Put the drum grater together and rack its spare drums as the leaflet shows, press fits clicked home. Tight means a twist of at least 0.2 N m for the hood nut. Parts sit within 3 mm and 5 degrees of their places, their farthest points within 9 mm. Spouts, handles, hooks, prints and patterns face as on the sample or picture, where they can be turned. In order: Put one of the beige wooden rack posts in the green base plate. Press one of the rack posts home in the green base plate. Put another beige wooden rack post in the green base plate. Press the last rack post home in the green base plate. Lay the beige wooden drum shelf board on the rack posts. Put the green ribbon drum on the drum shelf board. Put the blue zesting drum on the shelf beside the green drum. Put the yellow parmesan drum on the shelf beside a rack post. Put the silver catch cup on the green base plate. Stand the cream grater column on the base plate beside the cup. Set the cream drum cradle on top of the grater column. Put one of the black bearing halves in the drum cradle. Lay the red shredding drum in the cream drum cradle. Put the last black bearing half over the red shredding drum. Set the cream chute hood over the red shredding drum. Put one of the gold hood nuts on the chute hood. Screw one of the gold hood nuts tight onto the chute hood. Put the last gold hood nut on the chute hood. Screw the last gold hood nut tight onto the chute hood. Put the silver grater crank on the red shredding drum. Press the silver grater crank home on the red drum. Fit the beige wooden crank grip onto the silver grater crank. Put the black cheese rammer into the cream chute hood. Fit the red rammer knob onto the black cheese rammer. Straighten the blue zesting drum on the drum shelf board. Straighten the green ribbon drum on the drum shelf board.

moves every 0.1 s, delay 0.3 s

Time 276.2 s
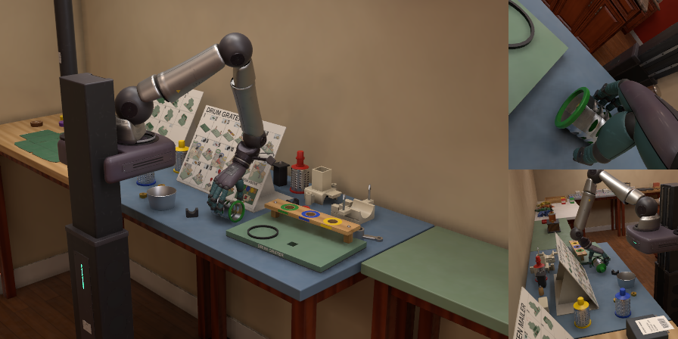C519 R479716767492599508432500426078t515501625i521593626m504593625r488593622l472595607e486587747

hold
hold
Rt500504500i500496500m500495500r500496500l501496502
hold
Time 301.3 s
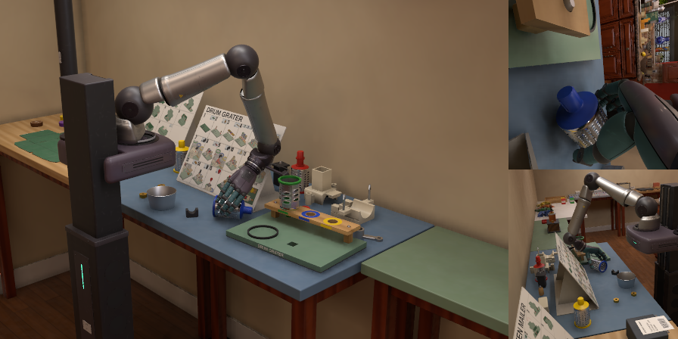C519 R480716767443582512479500402078t515500624i521593625m504593625r488593622l472594607e491596750

R497498500498501487500
R496498501496501482500
R495498501495501479500
R495498501495500477500
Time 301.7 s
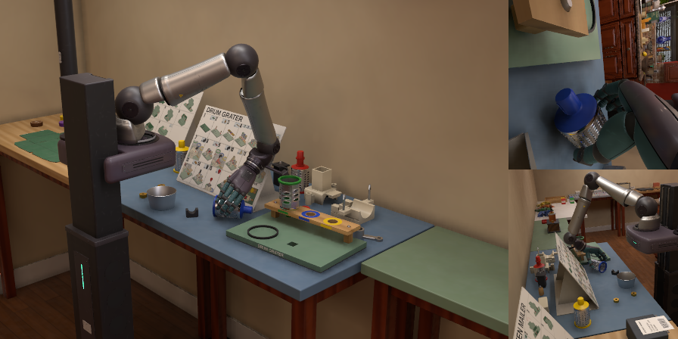C519 R480716767447584512479500402078t515500624i521593625m504593625r488593622l472594607e490594751

R495498501495500476500
R495498501495500475500
R495498501495500475500
R495499502495500475500
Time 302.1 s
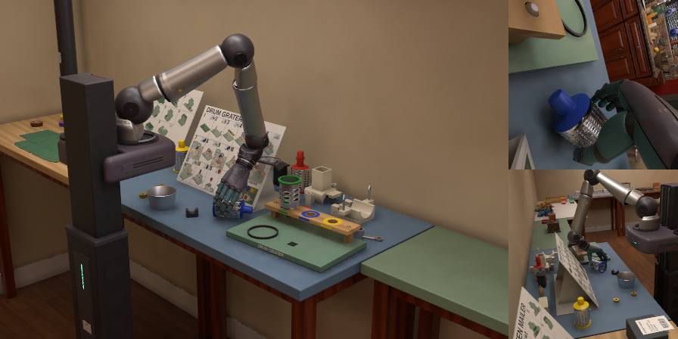C519 R480716767468594507479500402078t515500624i521593625m504593625r488593622l472594607e486586757

R495499502495501476500
R495500501495501476500
R495500501495501475500
R495500501495500475500
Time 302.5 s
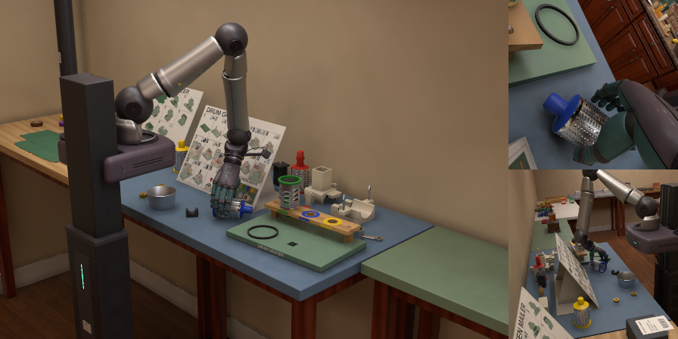C519 R479716767496600501479500402078t515500624i521593625m504593625r488593622l472594607e481581769

R495500501495500476500
R495500501495500477500
R496500500496501481500
R497500500497501486500
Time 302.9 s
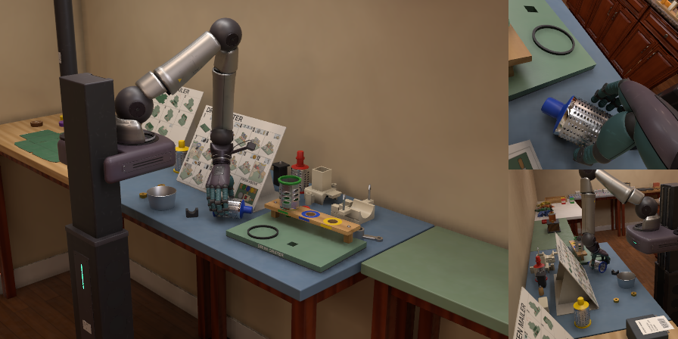C519 R479716768523597495478500402078t515500624i521593625m504593625r488593622l472594607e476581785

R499500499498501491500
hold
hold
hold
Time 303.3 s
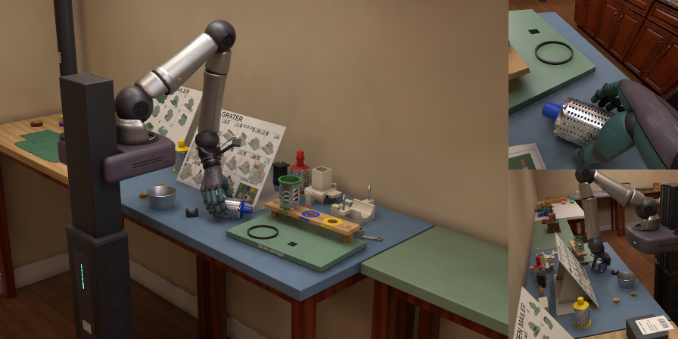C519 R479716768542590491478500402078t515500624i521593625m504593625r488593622l472594607e472585796

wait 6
R500500500
R500500501500500501500
R500500502
R500500502
R500500502
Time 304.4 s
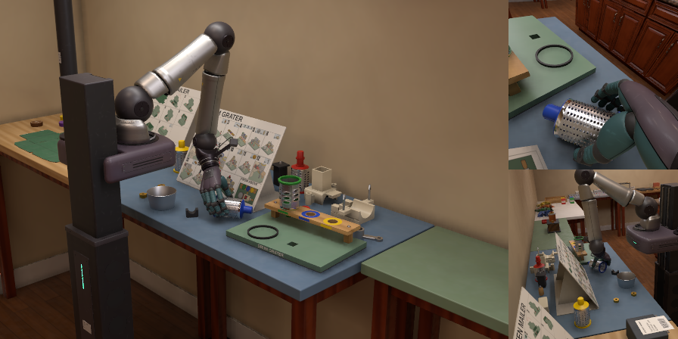C519 R479716768544589490478500403078t515500624i521593625m504593625r488593622l472594607e472586796

hold
R499500500
hold
hold
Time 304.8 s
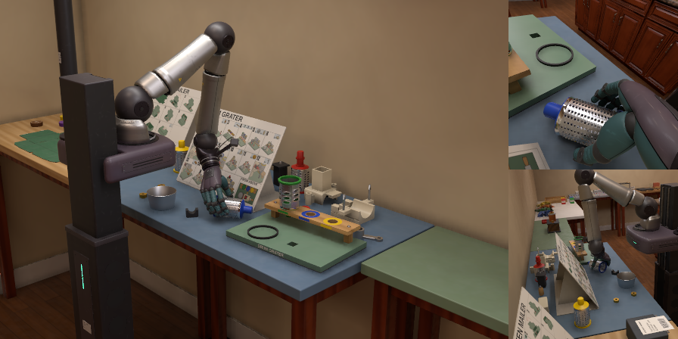C519 R479716769544589490477500403078t515500624i521593625m504593625r488593622l472594607e472586796

Rt500505500i500495500m500495500r500496500l500490502
hold
Ri500495500m500495500r500496500l500492501
Rt500504500i500495500m500495500r500496500l500495500
Rt500504500i500495500m500495500r500495500l500495500
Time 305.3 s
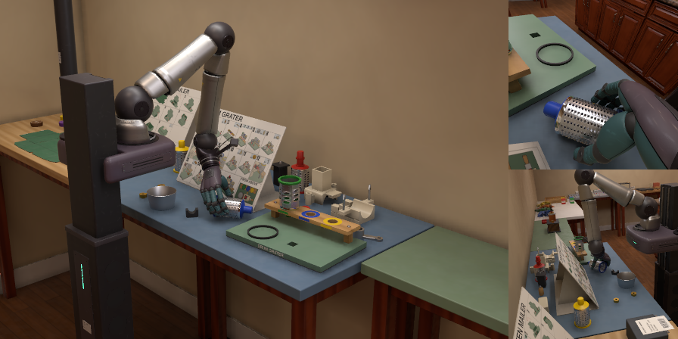C519 R479717769544589490478500403070t515504624i521589625m504589625r488591622l472586609e472586796

Rt500504500i500495500m500495500r500495500l500495500
Rt500499500i500495500m500495500r500495500l501500500
Ri500495500m500495500r500495500l501501500
Ri500501500m500495500r500495500
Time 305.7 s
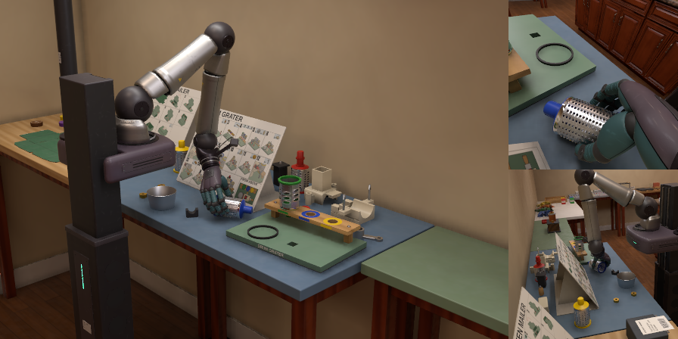C519 R479717769544589490478500403062t515507624i521583625m504584625r488585622l472580609e472586796

Ri500501500m500495500r500495500
Rt500502500i500499500m500501500r500494500
Rt500513500i500493500m500498500
Rt501525498i500487499m500495499l500499500
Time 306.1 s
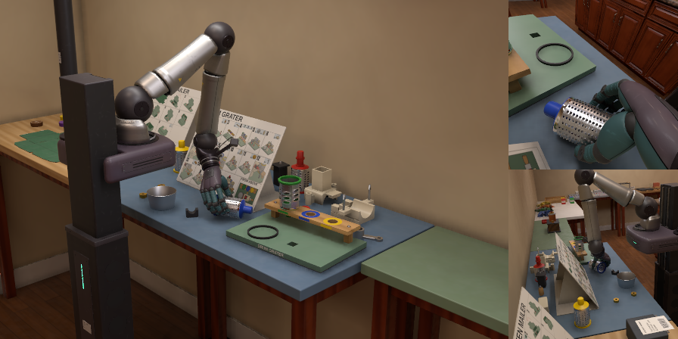C519 R479717769544589490478500403061t515505624i521582625m504579625r488579622l473581609e472586796

Rt501531496i500485498m500491498r500496499
Rr500495499
Rt501530495i499482497m500489497l500499500
R500497499
R500494499m501490498l500499500
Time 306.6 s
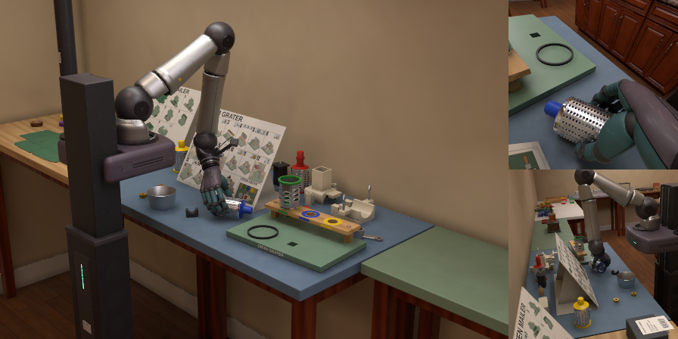C519 R479717769544589490478500403056t516508624i521580626m504579625r488576622l473580609e472586796

R501485498500499501500l500499500
R503474497500498504500
R508462495499497508500
R513452492498495513500
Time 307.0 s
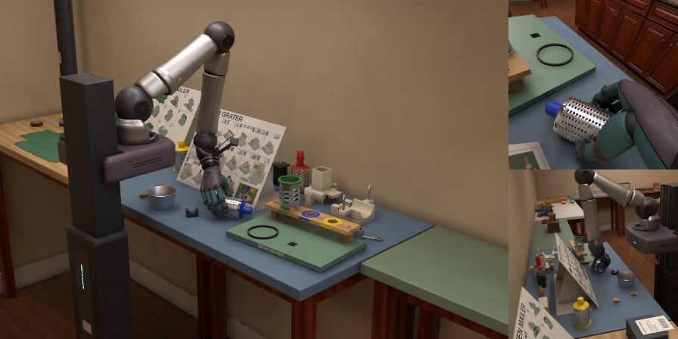C519 R479716769544589490478500403056t516508624i520580625m504579625r487576622l473580609e472584795

R517445490497493517500
R520442489496491520500
R522440488496491521500
R523440488496490522500
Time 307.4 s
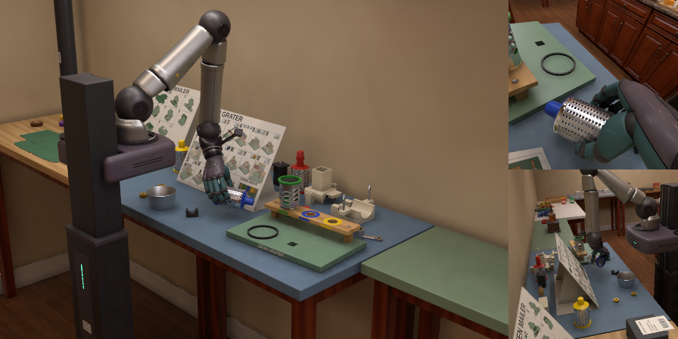C519 R481703768535593490482496402056t516508624i521580625m504579625r487576622l473579609e467569782

R523440488496490522500
R523441489496490523500t499530495l500498500
R525445487496490523500
R529453485496491523500
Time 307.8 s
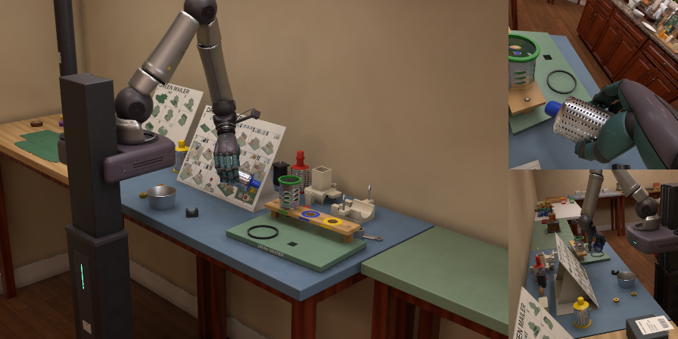C519 R488684764513598489493489401056t516508624i521580625m504579625r487576622l473579609e456556766

R536465481496491523500
R544478477495490522500
R551489473495490522500
R555496470495490522500
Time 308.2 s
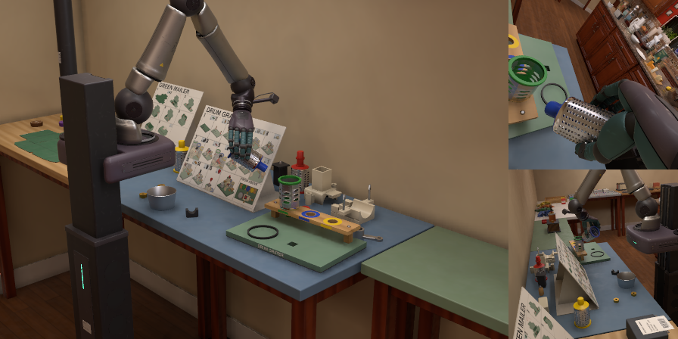C519 R496667760489598484507485401056t515508624i521579626m504578625r487575622l472578609e452553760

R557500469496491522500
R557501469496491522500
R557502469496490522500
R556502469496490522500
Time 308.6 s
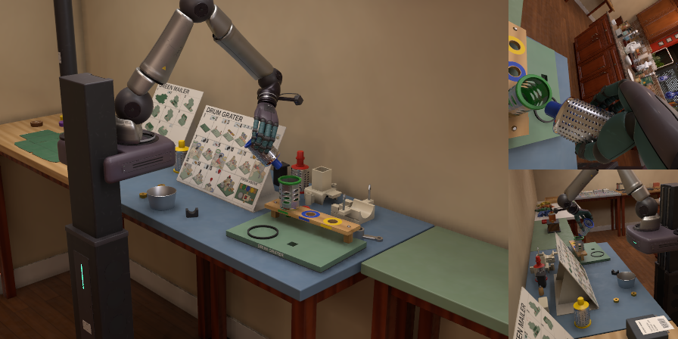C519 R511663751467591477522484404056t515508624i521579626m504578625r487575622l472578609e464561757

R553504471496490522500
R549508473496491522500
R540517479496491521500
R529528485496491520500
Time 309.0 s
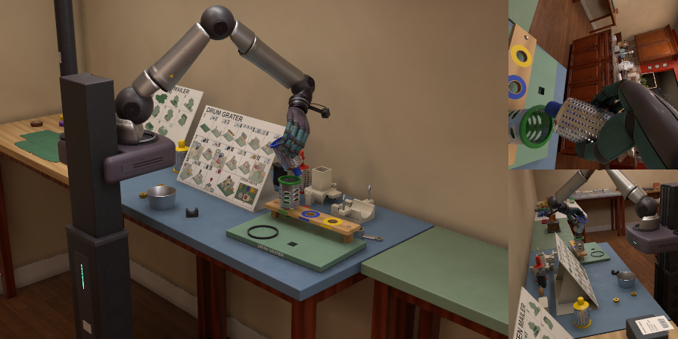C519 R530663741447579469536488407056t515508624i521579626m504578625r487575622l472578609e478575756

R517538492496491518500
R508544497496492517500
R502544500497493514500
R499539501498495510500
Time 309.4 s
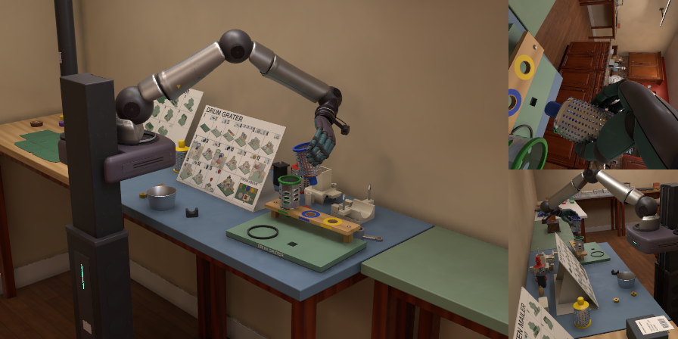C519 R543668733433563460547494412056t515508624i521579626m504578625r487575622l472578609e489593757

R498530500
R498520500
R499511500
R499505500
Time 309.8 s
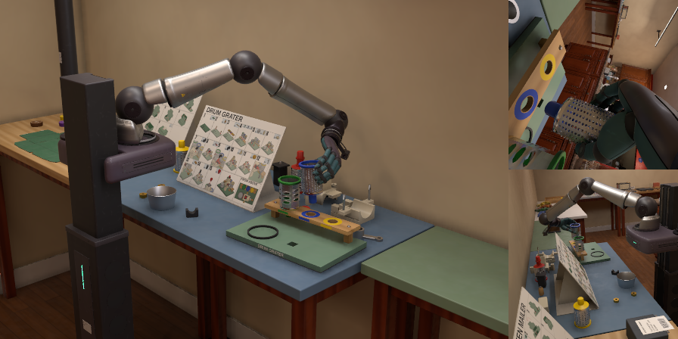C519 R544682733427551454553499415056t515508624i521579625m504578625r487575622l472578609e494605760

R499501500500500500500
hold
hold
R498499500t498531495i500483497m500490498l500498500
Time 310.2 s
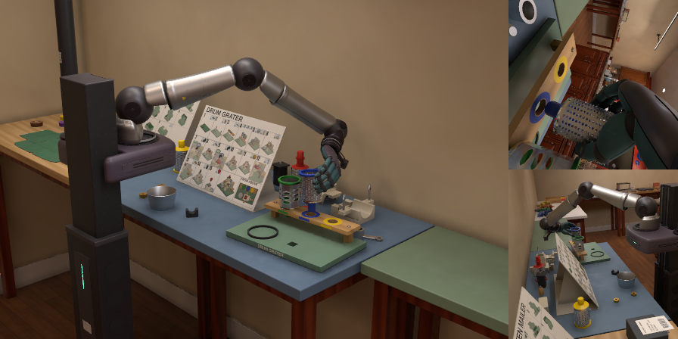C519 R544686733427550453554499416056t515508624i521579625m504578625r487575622l472578609e494608760

hold
R498501500502500500500
R498502499504500501500
R497504498505500501500
R497505498504500501500
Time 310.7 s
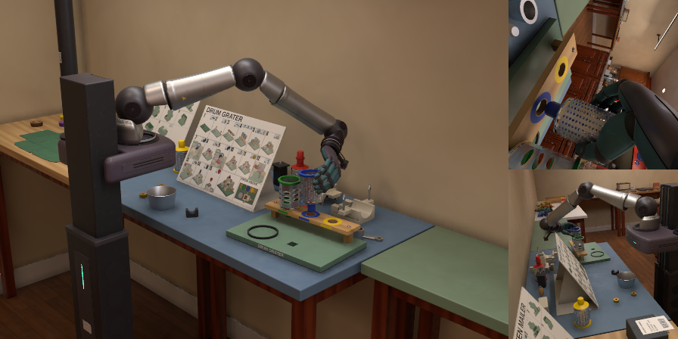C519 R544686733427550453554500416056t515508624i521579625m504578625r487575622l472578609e494608760

R497506498504500500500
R498507499
R498507499
R498507499
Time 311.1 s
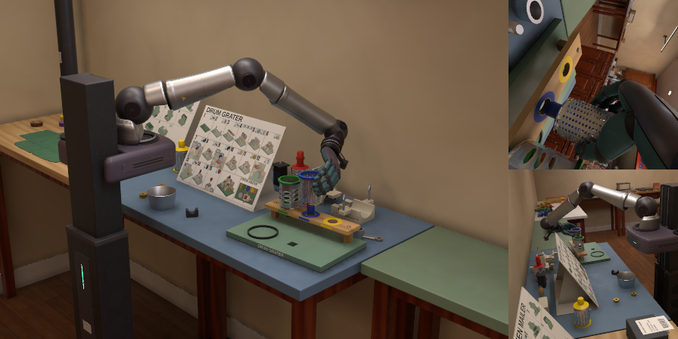C519 R543688732427551456554505416056t515508624i521579625m504578625r487575622l472578609e494607758

R499506500
R499506500500500500500
R499506500
R498507500
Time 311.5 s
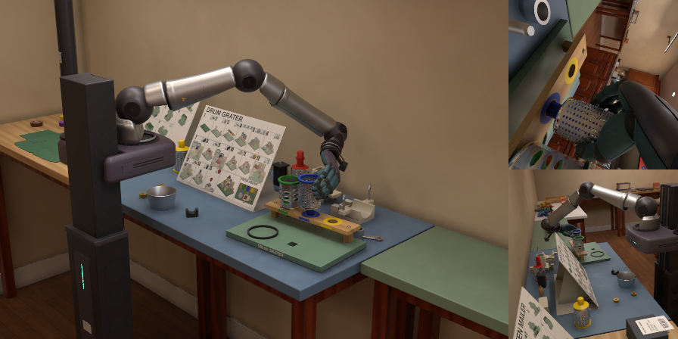C519 R543691732427552456554506416056t515508624i521579625m504578625r487575622l472578609e495608758

R498507500
R499506500
R499506500
R499506500
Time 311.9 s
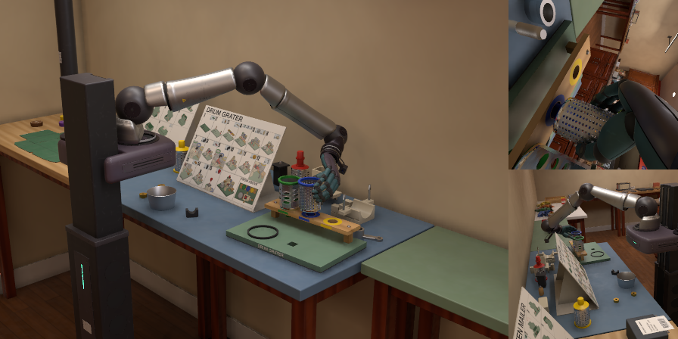C519 R543693732426552456554506416056t515508624i521579625m504578625r487575622l472578609e495610758

R498506500
R498505500
hold
hold
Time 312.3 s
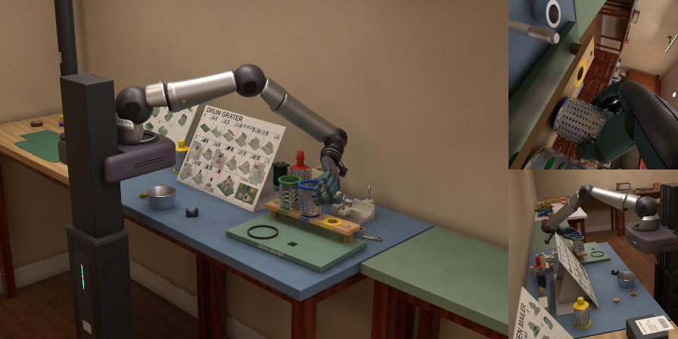C519 R543695732426552456554506416056t515508624i521579625m504578625r487575622l472578609e495612758

hold
R499498500502500499500
R499498500503500498500
R499498499503500498500t501531495
R499499499502500498500
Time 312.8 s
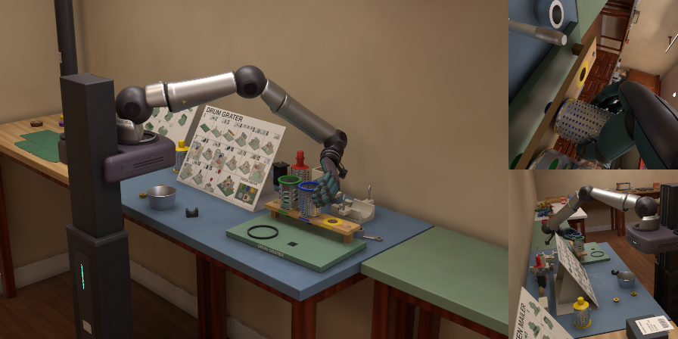C519 R543696732426552456554506416056t514508624i521579625m504578625r487576622l472578609e496613758

hold
R499500500501500499500
hold
hold
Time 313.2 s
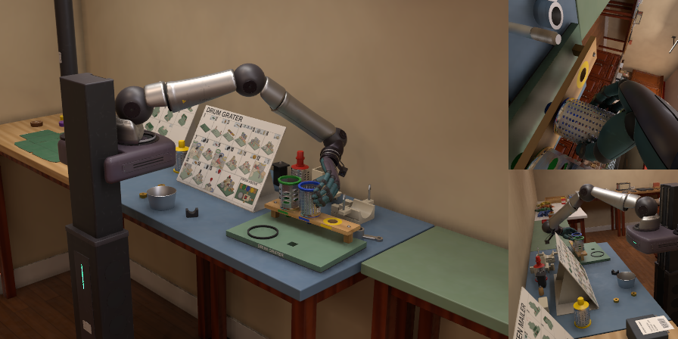C519 R543696732427555458554507416056t514508624i521579625m504578625r487575622l472578609e495611757

Rt501524497i500488498m500493498r501497500
Rt500508500i500496500m500497500r500499500l500499500
Rt500499500i500501500m500501500r500501500l500501500
Rt500497500i500503500m500503500r500503500l500504500
Rt500496500i500505500m500505500r500506500
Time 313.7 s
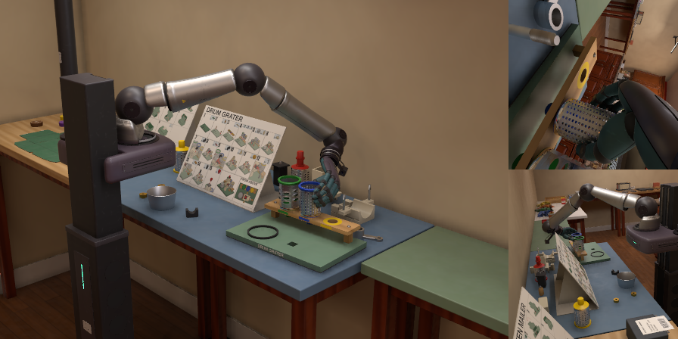C519 R543696732428555458554508416056t514507624i521579625m503578625r488575622l472578609e495611756

Rt500488500i500516500m500517500r500519500l500514498
Rt501492500i500513500m501514500
Rt501497500
R499499500t501502500l501502500
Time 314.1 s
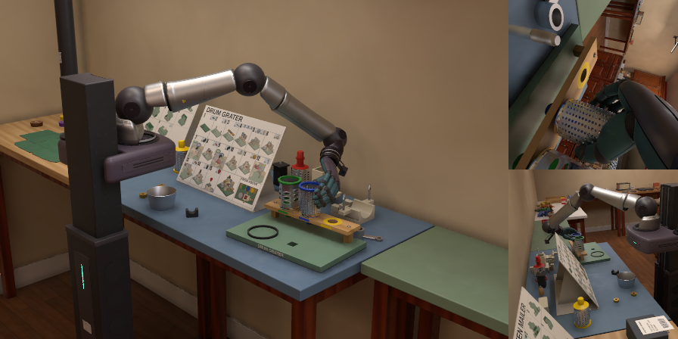C519 R543696732428555458554508416065t514503624i521584626m503583625r487580622l472582609e495611756

hold
Rl500501500
R502497502l499502499
R505494504
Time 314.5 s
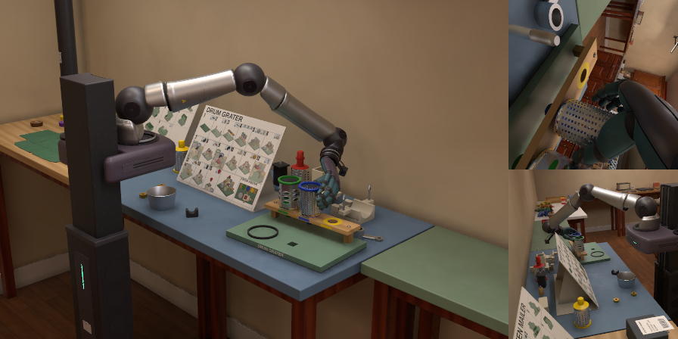C519 R543696732428555458554508416082t515498625i521595626m504595625r487595622l473594607e495611756

R511489508
R515482511500499500500
R515471512500495500500
R513459511501491500500
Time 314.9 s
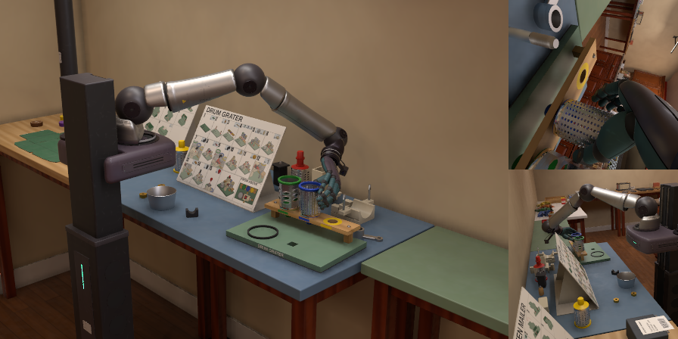C519 R545695733428555458554508416082t515499625i521595625m504595625r487595622l473593608e495612757

R507445508501487500500
R501436505501483499500e480439501
R496433505501481499500e473432499
R491436508501480499500e468433499
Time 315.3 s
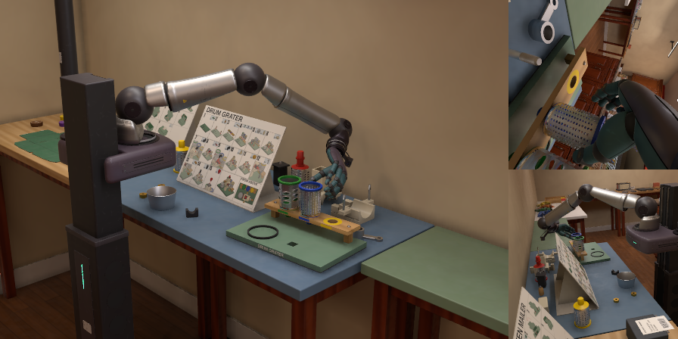C519 R550686736430555454559508420082t515499625i521595625m504595625r487595622l473593608e494606759

R481448518502480500500
R472462528501479500500
R461478540501479500500
R453489549501479500500
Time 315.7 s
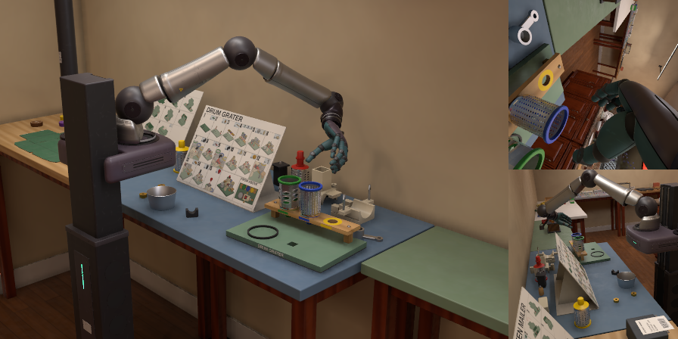C519 R550665738442557442575508434082t515499625i521595625m504595625r487595622l473593608e484584759

R448495554502480500500
R446498555502480500500
R446499554502480500500
R447500554501479500500
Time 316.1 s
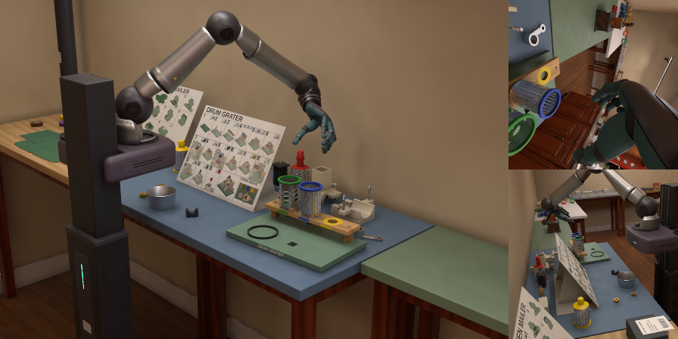C519 R538658750457557430588509454082t515499625i521595625m504595625r487595622l473593608e472569762

R447500554501480500500
R447499554501480500500
R446499554502480500500
R446499554502479500500
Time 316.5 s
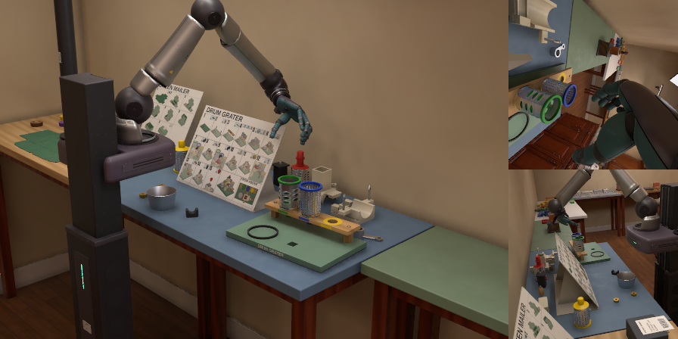C519 R522658768475559423597509476082t515499625i521595625m504595625r487595622l473593608e462561767

R446500554502479500500
R447500553502479500500
R447500553502480500500
R447499552502480500500
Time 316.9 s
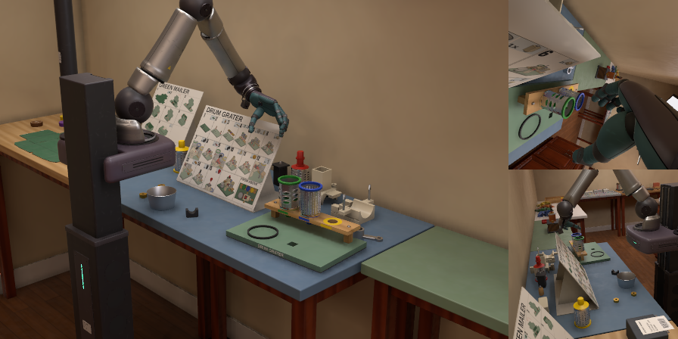C519 R506658787494560420600509500082t515499625i521595625m504595625r487595622l473593608e454556772

R447499552501480500500
R447500552501480500500
R447500552501479500500
R448500552502479500500e492507525
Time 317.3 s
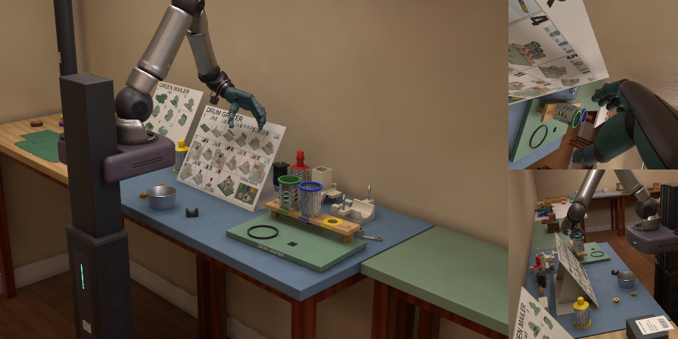C519 R489658805513561422597508523082t515499625i521595625m504595625r487595622l473593608e449555778

R448499552502479500500
R448500552502480500500
R448500551502480500500
R448500551502479500500
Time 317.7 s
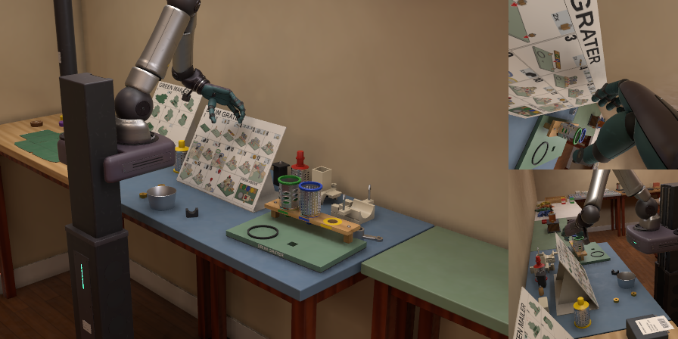C519 R473658823531562428589508545082t515499625i521595625m504595625r487595622l473593608e446557787

R448499551501479500500
R448499551501479500500
R448499551502479500500
R448500550502479500500
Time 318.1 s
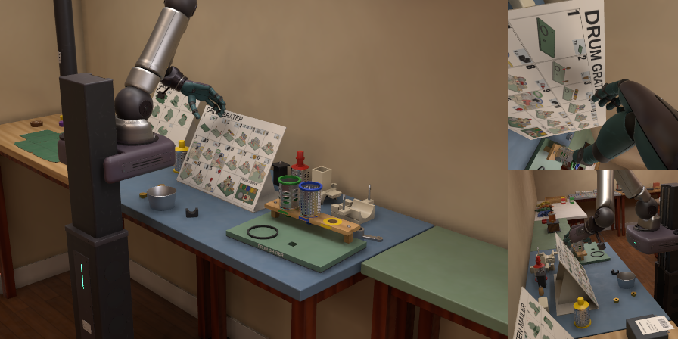C519 R457658841547563439576506565082t515499625i521595625m504595625r487595622l473593608e442561797

R449500550502479500500
R449500549502479500500
R451501548502479500500
R453505545502479500500e484519526
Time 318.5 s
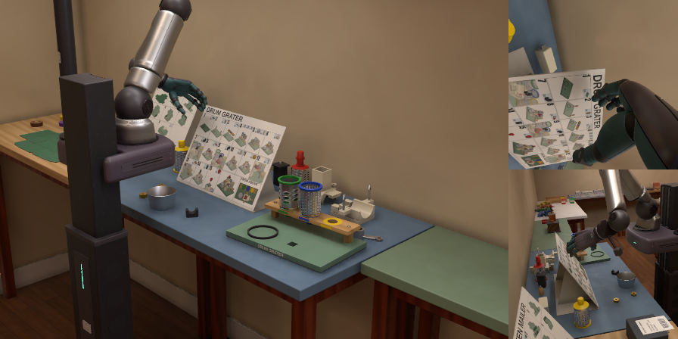C519 R440658859560564452558505581082t515499625i521595625m504595625r487595622l473593608e436565807

R461517537502479500500
R471531527502479500500
R484547514502479499500
R492559504502480499500
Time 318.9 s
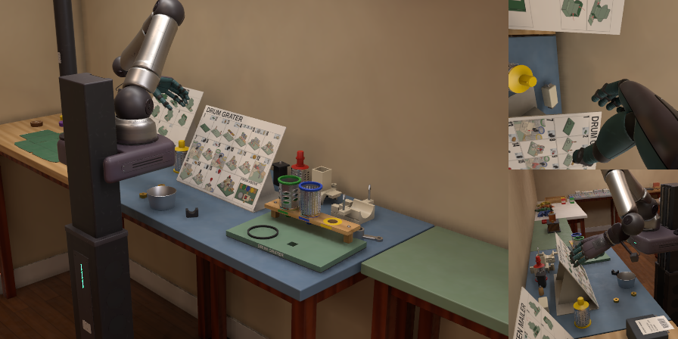C519 R425659876570564469538504593082t515499625i521595625m504595625r487595622l473593608e431571815

R497567498502480500500
R499570496501480500500e505535523
R501570495501480500500e506539523
R502568495501481500500e506541522
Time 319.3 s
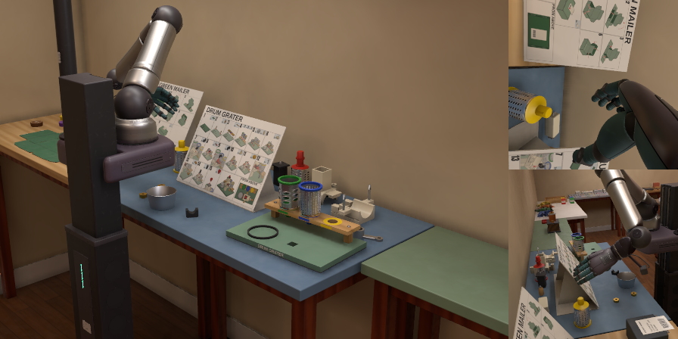C519 R419674882576564487516502599082t515499625i521595625m504595625r487595622l473593608e429579822

R505558496501484501500
R506546497501488501500
R507530498501492501500
R507518499501496500500
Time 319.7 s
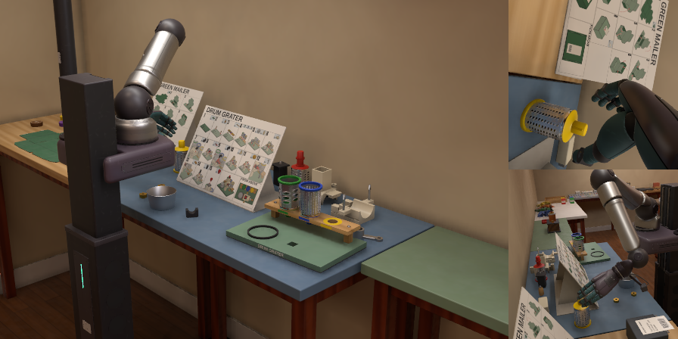C519 R419697882577564504494501600082t515499625i521595625m504595625r487595622l473592608e431592830

hold
R503503499
hold
hold
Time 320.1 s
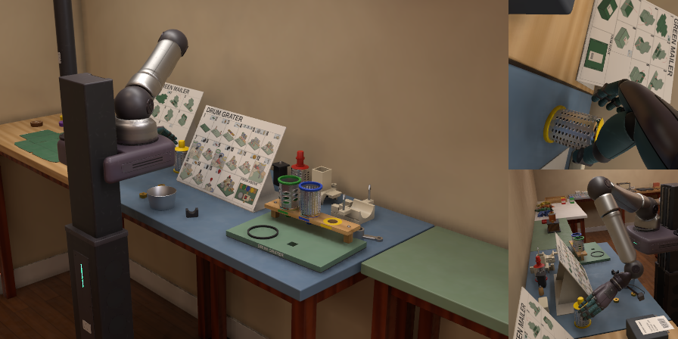C519 R422707882576564512485500599082t515499625i521595625m504595625r487595622l473592608e432597832

hold
hold
hold
R500498498
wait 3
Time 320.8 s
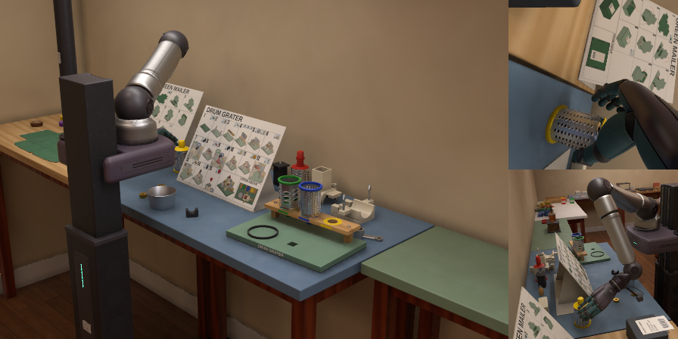C519 R422708882576564512485500599082t515499625i521595625m504595625r487595622l473592608e433597832

R503501499
R506503498
R511507498
R514510498500500501500
R515512499
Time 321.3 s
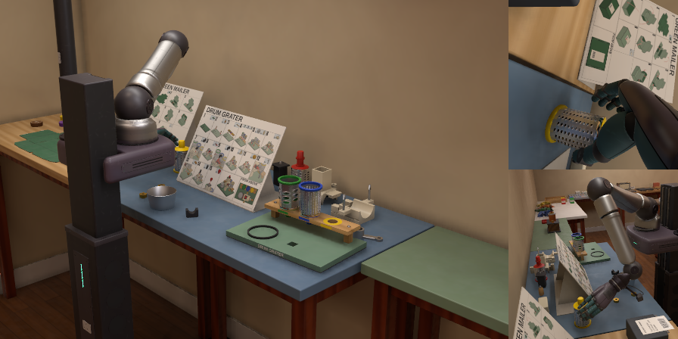C519 R423708882576564512485500599082t515499625i521595625m504595625r487595622l473592608e433597832

R515512500
R512510500
R509507500
hold
